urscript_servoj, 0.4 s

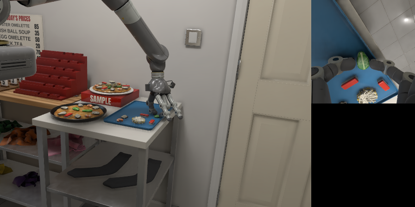R joints 13 66 -16 75 -2 50 82, 637 -293 12, -8 -12 -99, -54 -83 14, 27, tips 0 -27 158, 30 125 157, 0 23 160, -30 124 157. Torso joints 861. Base. Camera -378 -673 379, 90 35 -27, 38 -92 6
servoj([0.2334, 1.1481, -0.2864, 1.3053, -0.0434, 0.8674, 1.4249])
rq_move(211)
set_thumb([0.000, -0.027, 0.158])
set_index([0.030, 0.125, 0.157])
set_middle([0.000, 0.023, 0.160])
set_ring([-0.030, 0.124, 0.157])
set_torso([0.861])
set_base([0.000, 0.000, 0.0000])

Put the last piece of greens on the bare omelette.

servoj([0.2336, 1.1472, -0.2864, 1.3067, -0.0430, 0.8653, 1.4250])
rq_move(230)
set_thumb([0.000, -0.023, 0.158])
set_index([0.030, 0.124, 0.157])
set_middle([0.000, 0.015, 0.160])
set_ring([-0.030, 0.124, 0.158])
set_base([0.000, 0.000, -0.0005])
